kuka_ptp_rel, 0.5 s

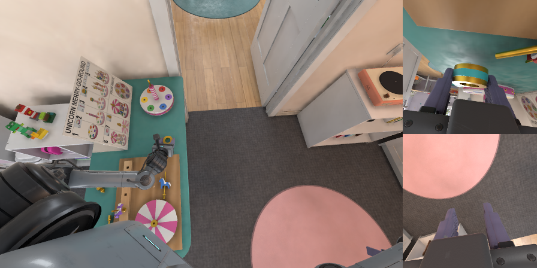R joints 31 19 37 56 63 -84 50, 437 -639 122, 6 -4 -100, -45 89 -6, 42. L joints -17 41 -48 105 57 -48 -138, 334 344 44, 61 38 -69, -53 85 0, 51. Torso joints 593. Base. Head 35 69. Camera 206 32 880, 30 21 -93, 58 -82 0

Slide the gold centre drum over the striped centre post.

L: PTP_REL {A1 3.11, A2 6.10, A3 10.09, A4 7.18, A5 -8.27, A6 -13.36, A7 2.99}
L: GRIP(41.3)
